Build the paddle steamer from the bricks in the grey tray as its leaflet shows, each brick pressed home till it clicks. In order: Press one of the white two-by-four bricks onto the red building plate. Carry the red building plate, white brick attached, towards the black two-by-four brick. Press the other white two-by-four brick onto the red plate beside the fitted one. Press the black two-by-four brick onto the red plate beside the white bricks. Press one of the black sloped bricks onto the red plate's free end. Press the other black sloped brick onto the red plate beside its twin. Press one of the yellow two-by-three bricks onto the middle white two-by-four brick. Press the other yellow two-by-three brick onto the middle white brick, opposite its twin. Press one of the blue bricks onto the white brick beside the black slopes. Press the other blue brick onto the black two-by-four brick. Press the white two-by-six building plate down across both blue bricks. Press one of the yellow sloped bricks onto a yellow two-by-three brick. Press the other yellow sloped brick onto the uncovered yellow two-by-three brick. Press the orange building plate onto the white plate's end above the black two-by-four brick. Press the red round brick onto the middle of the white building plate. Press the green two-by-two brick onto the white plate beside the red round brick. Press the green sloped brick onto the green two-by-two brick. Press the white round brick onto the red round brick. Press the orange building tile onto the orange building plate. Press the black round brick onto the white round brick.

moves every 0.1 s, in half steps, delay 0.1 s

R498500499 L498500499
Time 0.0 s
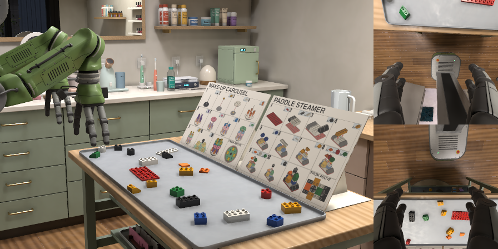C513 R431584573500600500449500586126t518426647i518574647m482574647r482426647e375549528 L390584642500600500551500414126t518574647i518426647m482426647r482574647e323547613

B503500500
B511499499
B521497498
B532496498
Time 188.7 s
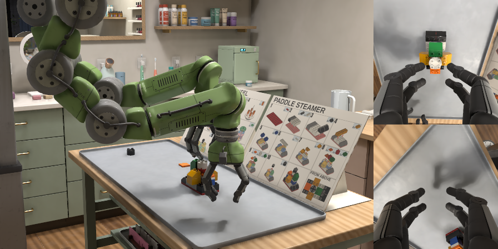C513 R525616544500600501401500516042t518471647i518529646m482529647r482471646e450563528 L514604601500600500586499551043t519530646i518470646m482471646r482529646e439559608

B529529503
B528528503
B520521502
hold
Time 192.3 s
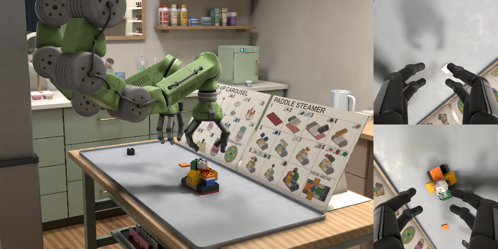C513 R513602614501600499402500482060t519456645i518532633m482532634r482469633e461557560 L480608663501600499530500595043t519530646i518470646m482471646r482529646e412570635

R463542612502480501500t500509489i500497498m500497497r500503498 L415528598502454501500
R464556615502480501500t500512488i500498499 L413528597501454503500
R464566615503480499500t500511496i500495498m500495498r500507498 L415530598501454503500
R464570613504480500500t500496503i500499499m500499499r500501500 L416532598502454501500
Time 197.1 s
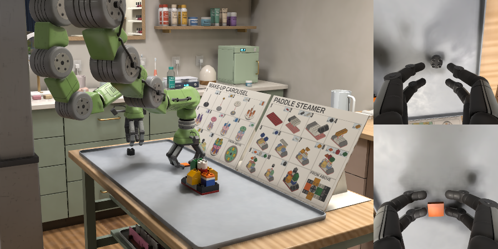C513 R499635660500600500410500455029t518478630i518524630m482524630r482476630e467555592 L447621702500600500468500595043t519530646i518470646m482471646r482529646e403574640

Rt500501500i500495500r500505500
Rt500502500i500495500m500501500r500499500
Rt500503500i500495500m500501500r500499500
R499500497500498500500t500503500i500495500
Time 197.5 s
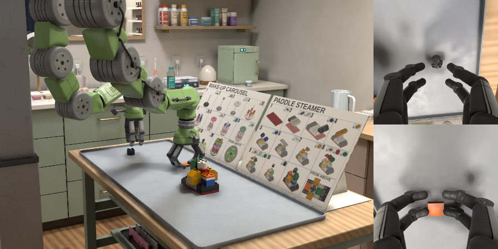C513 R498634660500600500411500455022t518480631i518518630m482522631r482478631e467555592 L447620702500600500468500595043t519530646i518470646m482471646r482529646e403574640

Rt500504500i500495500
Ri500495500
Rt500503500i500495500
Rt500503500i500495500
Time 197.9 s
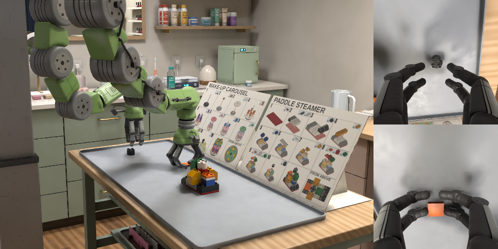C513 R498635660500600500411500455012t518484631i518512630m482523631r482477631e467555592 L447621702500600500468500595043t519530646i518470646m482471646r482529646e403574640

Ri500495500
Rt500503500i500495500
Ri500496500
Rt500503500
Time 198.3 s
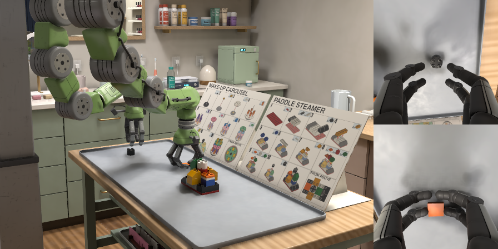C513 R498635660500600500411500455003t518487631i518506631m482523631r482477631e467555592 L447620702500600500468500595043t519530646i518470646m482471646r482529646e403574640

Rt500503500
Rt500503500
Rt500503500
Rt500503500
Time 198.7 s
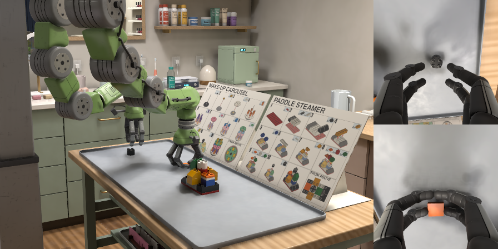C513 R498635660500600500411500455000t518491631i518505631m482523631r482477631e467555592 L447620702500600500468500595043t519530646i518470646m482471646r482529646e403574640

Rt500503500
Rt500503500
Rt500504499
Rt500499499i500498499m500499500r500501500
R499496497t500500498i500496498m500496499r500504499
R499490497
R499484497i500496498m500497499
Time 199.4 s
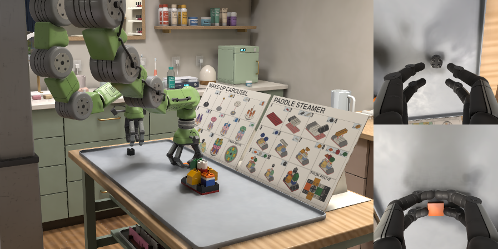C513 R498634660500600500411500455000t518492631i518505631m482521630r482479630e467555592 L447621702500600500468500595043t519530646i518470646m482471646r482529646e403574640

R500484496r500502499
R500482494
R503478482
R509470467
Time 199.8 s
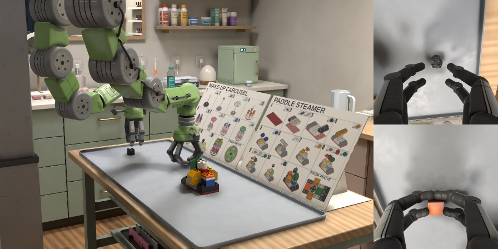C513 R499630659500600500411500455000t518491631i518504631m482521630r482479630e466556590 L447621702500600500468500595043t519530646i518470646m482471646r482529646e403574640

R514456441500498500500
R522440423
R525430404500498500500
R528424395
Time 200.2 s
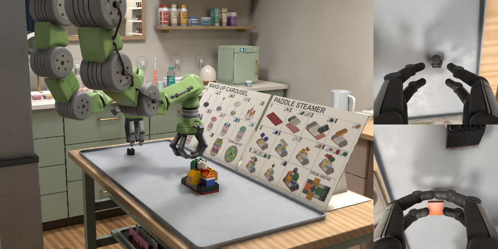C513 R503618644500600501411501454000t518491631i518504631m482521630r482479630e464560577 L447620702500600500468500595043t519530646i518470646m482471646r482529646e403574640

R530422389497496501500e491486436 Le501502503
R530428391e491478441 Le501504503
R530452391497496501500
R530480391
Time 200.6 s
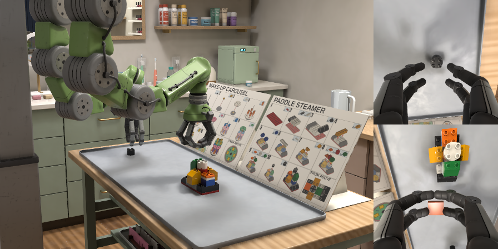C513 R509604621500600501413501452000t518491631i518504631m482521630r482479630e461557562 L447620702500600500468500595043t519530646i518470646m482471646r482529646e403574640

R530500389498498499500i500498498
R530510391496498499500t500501499
R526520405496496500500
R522526423
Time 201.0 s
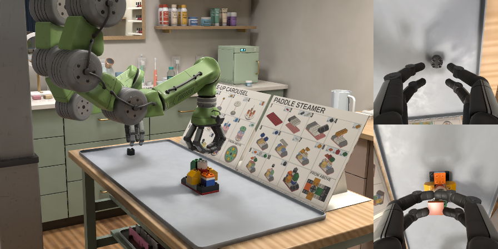C513 R516606600500600501414501450000t518491630i518504630m482521630r482479630e457559552 L447620702500600500468500595043t519530646i518470646m482471646r482529646e404574640

R514524443
R510514463
R505506483
R500502494
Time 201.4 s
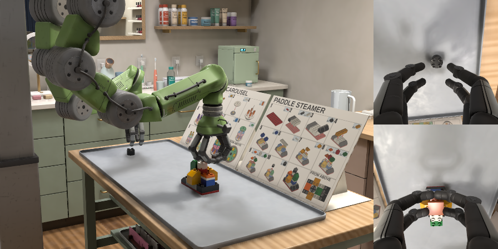C513 R518609591500600500414500449000t518491630i518504630m482521630r482479630e455560549 L447620702500600500468500595043t519530646i518470646m482471646r482529646e404574640

R499500497501500498500
hold
hold
hold
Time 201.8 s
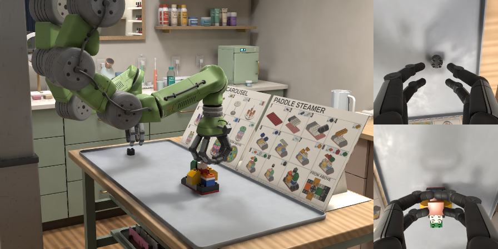C513 R518610591501600500414501449000t518491630i518504630m482521630r482479630e454560549 L447620702500600500468500595043t519530646i518470646m482471646r482529646e404574640

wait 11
R498500499
R497502501500498500500
R499506502500496500500
R500512500
R498518499
R498526499
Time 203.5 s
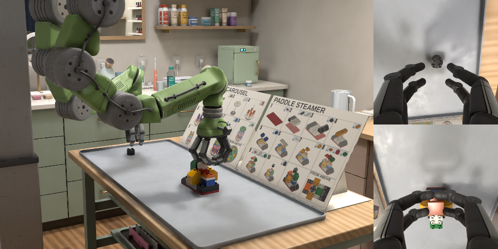C513 R518612592500600500415500448000t518491630i518504630m482521630r482479630e455561549 L447620702500600500468500595043t519530646i518470646m482471646r482529646e404574640

R497534501
R497526501
R497514501
R497506501
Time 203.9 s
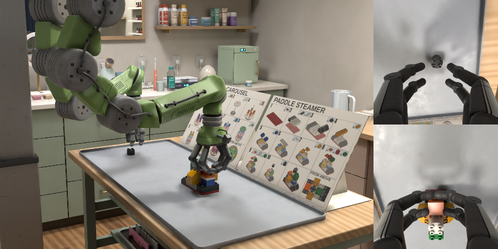C513 R518617592500600500415500448000t518491630i518504630m482521630r482479630e454563549 L447620702500600500468500595043t519530646i518470646m482471646r482529646e404574640

R498506499
Rt500502499i500497499
hold
hold
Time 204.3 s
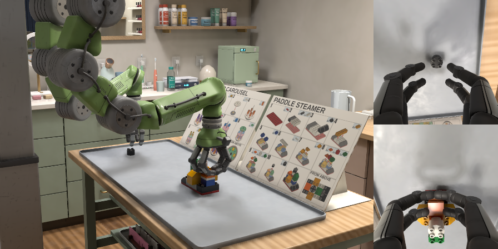C513 R518619593500600500415500448000t518491630i518504630m482521630r482479630e454563549 L447620702500600500468500595043t519530646i518470646m482471646r482529646e404574640

Rt500501499i500498498
hold
Ri500498499
Ri500498499
hold
hold
hold
hold
hold
Rt500502499i500497499
hold
hold
hold
Ri500498498
Rt500501499
Ri500498499
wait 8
Rt500502500
hold
Rt500502499
Rt500502499
hold
Rt500501499
hold
R499502497
R499506497
R499510497
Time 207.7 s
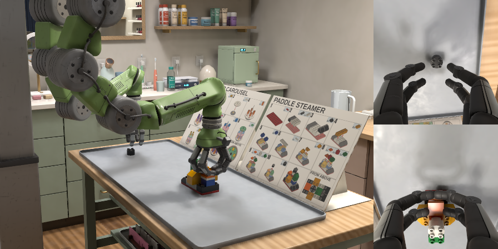C513 R518619593501600500415501448000t518491630i518504630m482521630r482479630e454563549 L447620702500600500468500595043t519530646i518470646m482471646r482529646e404574640

R498514499 L501500498
R497516497 L502510501
R497516497m500498500 L503522503
L503530503
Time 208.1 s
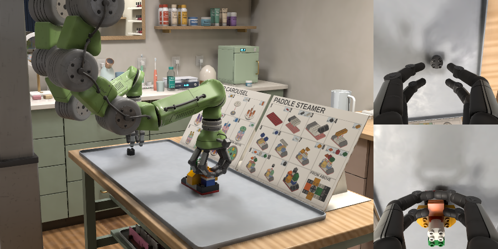C513 R518620593501600501415501448000t518491630i518504630m482521629r482479629e454564549 L448623702500600500468500595043t519530646i518470646m482471646r482529646e404575641

L500530500
R497504497t500502499 L501524498
R497500497 L498514499
R499500497 L498506499
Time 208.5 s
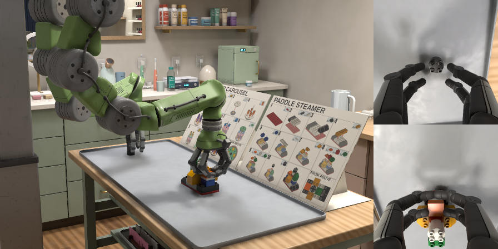C513 R518620593500600501415501448000t518491630i518504630m482521629r482479629e454564549 L448628702500600500468500595043t519530646i518470646m482471646r482529646e403575640

L499500497
Rt500501499
hold
hold
hold
